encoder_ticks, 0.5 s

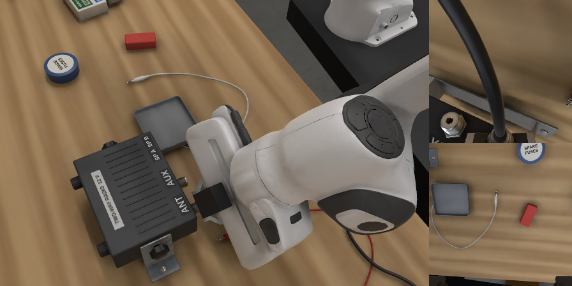R joints 4 -4 -2 120 6 59 -185, 608 -321 287, 10 9 -99, 9 -99 -8, 80. L joints 27 27 4 130 0 -13 41, 601 29 59, 49 -32 -81, -8 91 -41, 17. Camera 714 293 619, -24 -52 -82, -92 38 3
2097,1999,2028,3410,2114,2719,-59,80,2356,2355,2097,3528,2047,1903,2516,17

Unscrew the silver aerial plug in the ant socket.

2097,1999,2028,3410,2115,2720,-60,80,2028,2473,2363,3537,1834,1711,2621,27
